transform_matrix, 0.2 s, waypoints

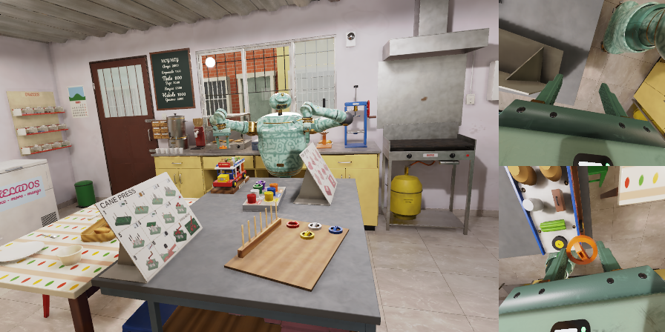R 532 -304 1115, -1 1 -100, 14 -99 -1, 53. L 397 249 1123, 1 -1 -100, -100 -6 -1, 69. Base. Camera 2406 527 1413, -92 -32 -21, -31 95 -7
right matrix: 0.991 0.137 -0.007 0.532 0.137 -0.991 0.005 -0.304 -0.007 -0.006 -1.000 1.115; gripper: 0.053
left matrix: 0.064 -0.998 0.011 0.397 -0.998 -0.064 -0.006 0.249 0.007 -0.010 -1.000 1.123; gripper: 0.069
base: 0.000 0.000 0.000

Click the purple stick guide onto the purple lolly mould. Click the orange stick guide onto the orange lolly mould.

right matrix: 0.991 0.137 -0.009 0.533 0.137 -0.991 0.001 -0.302 -0.008 -0.002 -1.000 1.116; gripper: 0.042
left matrix: 0.064 -0.998 0.010 0.397 -0.998 -0.064 -0.009 0.250 0.010 -0.009 -1.000 1.122
base: 0.016 0.031 0.067
